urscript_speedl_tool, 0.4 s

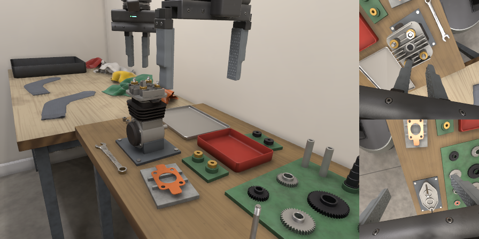R 36 73 356, 0 100 0, 84 0 55, 110. L -102 105 645, 0 100 0, -99 0 16, 26. Base. Camera 339, 1 37 93, 100 -3 0

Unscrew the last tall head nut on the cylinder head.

speedl(in_tool([0.000, 0.000, 0.000, 0.00, 0.00, 0.00]), a=5) # right
rq_move(0) # right
speedl(in_tool([0.096, -0.066, 0.047, 0.02, 0.01, 1.73]), a=5) # left
rq_move(195) # left
set_base([0.000, 0.000, 0.000])
